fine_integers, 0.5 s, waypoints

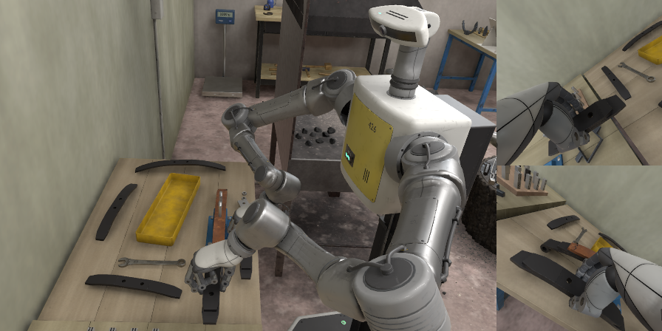R 398 -115 61, 0 0 -100, 98 -18 0, 31, tips 15 26 134, 26 73 136, 7 74 135, -11 74 131. L 545 194 213, 0 0 -100, -98 18 0, 31, tips 14 -25 134, 26 -72 135, 6 -72 135, -11 -46 60. Base. Camera 623 850 939, -19 -83 -52, -98 19 5
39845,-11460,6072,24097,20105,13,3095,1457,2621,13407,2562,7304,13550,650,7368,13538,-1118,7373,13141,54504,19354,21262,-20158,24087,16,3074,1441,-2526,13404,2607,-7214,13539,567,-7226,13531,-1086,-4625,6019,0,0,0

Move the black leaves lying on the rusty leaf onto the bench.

39674,-11303,2774,24127,20140,-4,1711,1657,5923,12152,2310,5418,12950,625,6377,13192,-1116,6870,12991,54472,19315,21560,-20199,24111,38,1590,2041,-6826,11604,2280,-5010,12722,578,-5112,12583,-1086,-4652,6089,26,-23,3
